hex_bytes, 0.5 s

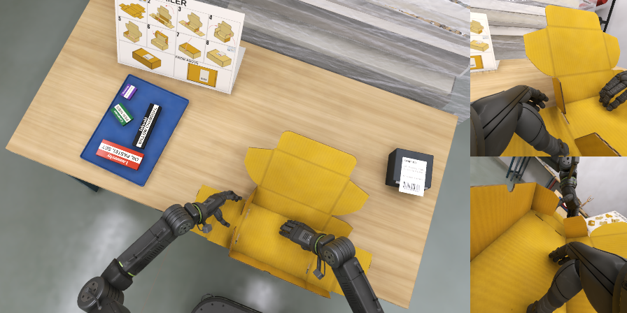R 203 1352 117, -2 100 2, -84 -3 55, 81, tips 13 -8 102, 18 89 104, 4 89 105, -11 90 102, -24 88 86. L 5 1320 201, 62 74 -26, -38 0 -92, 75, tips 13 3 104, 18 -89 104, 3 -81 105, -11 -81 102, -23 -81 89. Base. Camera 2165, 1 96 28, 100 -1 0

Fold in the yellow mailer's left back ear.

80080080080080080000080080080080080080080081D8068008008008008008007ED7FF7FA8008008001E780080080080187880B800800800800800800800800800800800800
